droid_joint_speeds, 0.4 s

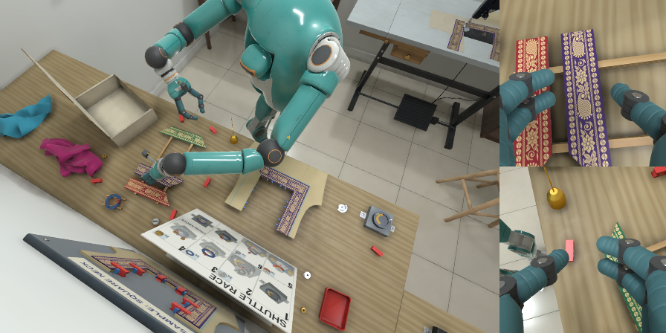R joints 59 35 -33 101 89 -87 46, 419 1 121, -19 62 -76, 96 28 -1, 26, tips 0 -22 145, 12 21 147, -12 21 146. L joints 64 32 -27 64 68 -66 47, 672 109 66, 38 -52 -76, -88 -45 -13, 51, tips 0 35 146, 12 -34 146, -12 -33 146. Torso joints 470. Base. Camera 549 592 858, -22 -35 -91, -84 54 0

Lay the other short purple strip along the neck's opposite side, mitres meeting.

[-0.41, 0.07, -0.11, 0.39, -0.30, 0.31, -0.81, 0.80, 0.000, 0.000, 0.000, 0.000, 0.000, 0.000, 0.000, 0.000, 0.000, 0.00, 0.00, 0.00, 0.00, 0.00, 0.00, 0.00, 0.59, 0.000, 0.000, 0.000, 0.000, 0.000, 0.000, 0.000, 0.000, 0.000, 0.000, 0.000, 0.000, 0.000]
